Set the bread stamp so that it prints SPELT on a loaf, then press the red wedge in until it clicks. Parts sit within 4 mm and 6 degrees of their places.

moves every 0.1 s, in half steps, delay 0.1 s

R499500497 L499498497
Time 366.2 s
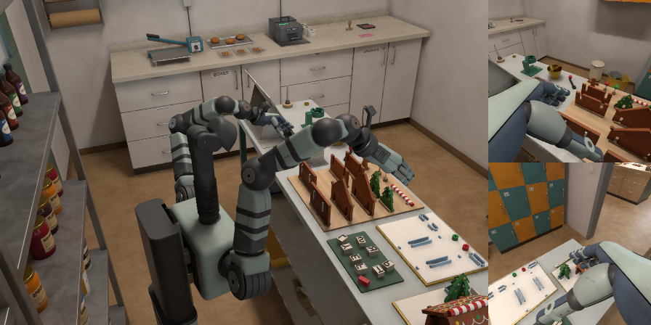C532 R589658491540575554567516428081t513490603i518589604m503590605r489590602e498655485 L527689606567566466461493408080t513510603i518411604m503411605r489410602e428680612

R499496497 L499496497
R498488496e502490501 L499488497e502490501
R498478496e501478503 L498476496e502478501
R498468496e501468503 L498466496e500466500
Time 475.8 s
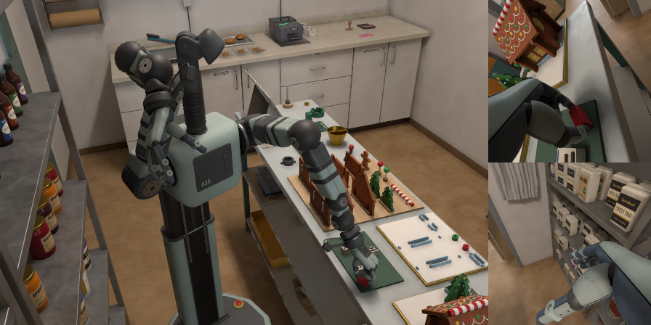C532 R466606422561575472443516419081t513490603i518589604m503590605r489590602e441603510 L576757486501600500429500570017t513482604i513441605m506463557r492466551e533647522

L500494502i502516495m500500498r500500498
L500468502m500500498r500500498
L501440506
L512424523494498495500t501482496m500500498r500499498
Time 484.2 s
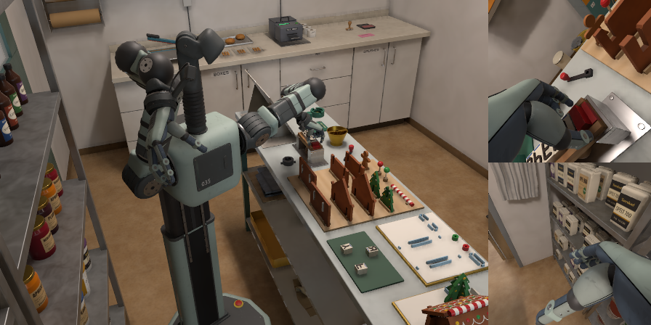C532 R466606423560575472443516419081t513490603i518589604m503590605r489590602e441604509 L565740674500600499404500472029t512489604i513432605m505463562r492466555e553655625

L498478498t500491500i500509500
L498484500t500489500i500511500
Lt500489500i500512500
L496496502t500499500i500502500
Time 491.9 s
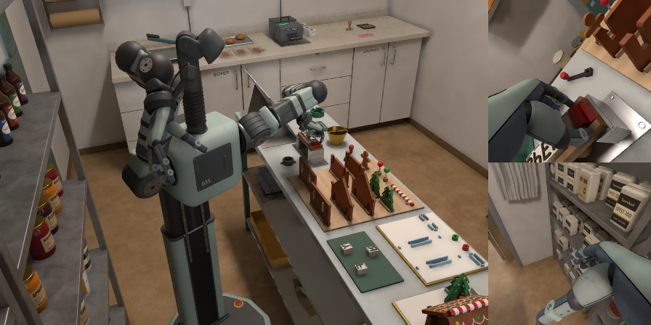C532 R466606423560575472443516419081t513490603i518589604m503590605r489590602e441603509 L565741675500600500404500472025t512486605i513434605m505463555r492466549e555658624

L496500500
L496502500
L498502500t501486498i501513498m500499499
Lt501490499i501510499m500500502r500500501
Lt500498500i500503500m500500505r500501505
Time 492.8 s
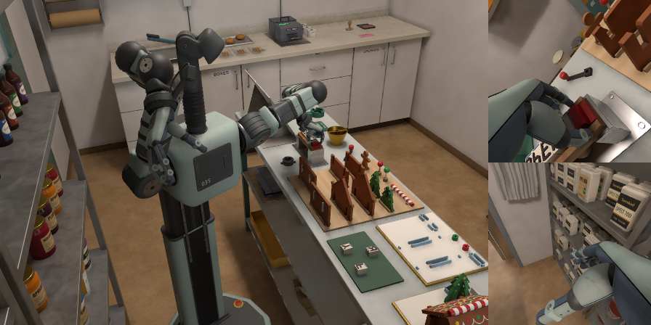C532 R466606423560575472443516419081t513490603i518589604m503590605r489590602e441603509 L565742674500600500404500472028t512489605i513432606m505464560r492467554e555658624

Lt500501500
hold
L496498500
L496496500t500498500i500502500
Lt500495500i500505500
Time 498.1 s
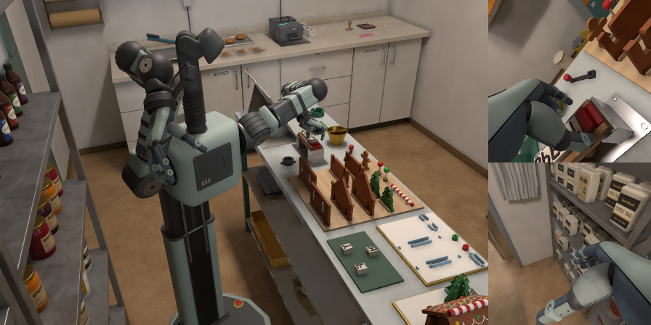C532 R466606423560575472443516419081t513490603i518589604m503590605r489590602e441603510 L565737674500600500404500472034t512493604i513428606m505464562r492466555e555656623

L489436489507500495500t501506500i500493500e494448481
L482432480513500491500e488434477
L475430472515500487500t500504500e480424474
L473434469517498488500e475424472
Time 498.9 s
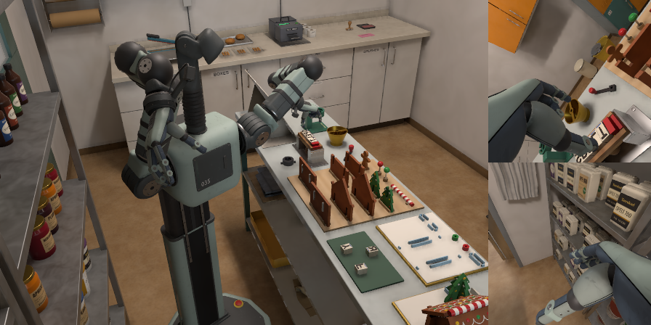C532 R466606422560575472443516419081t513490603i518589604m503590605r489590602e441604510 L559711666512598517405517473044t513500605i513422606m505464562r492466555e547630614

hold
hold
hold
hold
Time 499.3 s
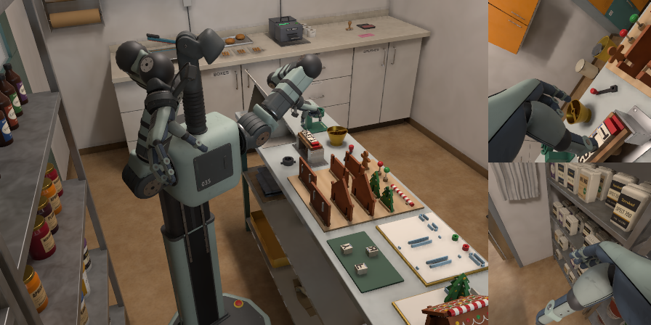C532 R466606423560575472443516419081t513490603i518589604m503590605r489590602e441604509 L559711666512598517405516472044t513500605i513422606m505464562r492466555e547629613

hold
hold
hold
hold
hold
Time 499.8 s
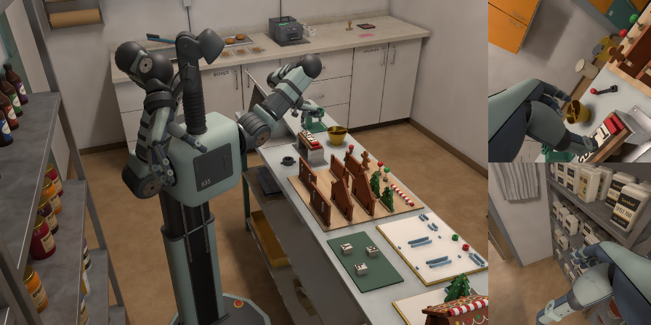C532 R466606423560575472443516419081t513490603i518589604m503590605r489590602e441604509 L559711666512598517405516472044t513500605i513422606m505464562r492466555e547629613

hold
hold
hold
hold
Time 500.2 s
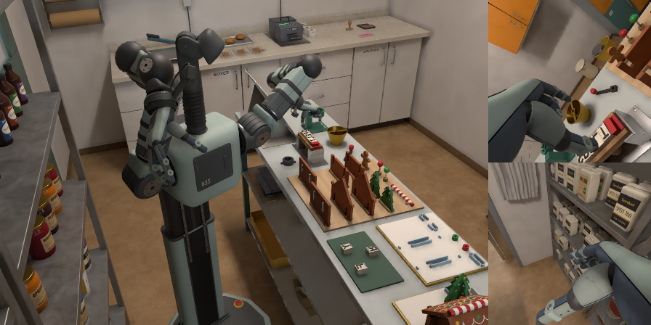C532 R466606423560575472443516419081t513490603i518589604m503590605r489590602e441604509 L559711666512598517405516472044t513500605i513422606m505464562r492466555e547629613

hold
hold
hold
hold
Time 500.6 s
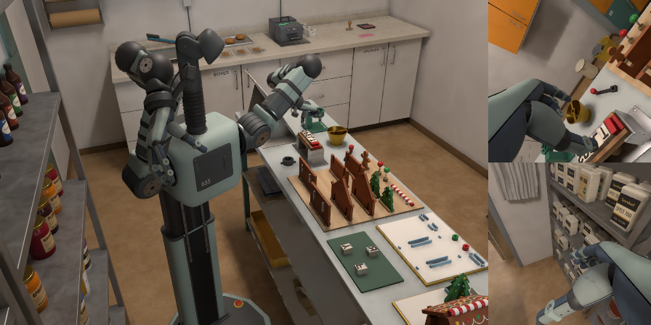C532 R466606423560575472443516419081t513490603i518589604m503590605r489590602e441604509 L559711666512598517405516472044t513500605i513422606m505464562r492466555e547629613

done
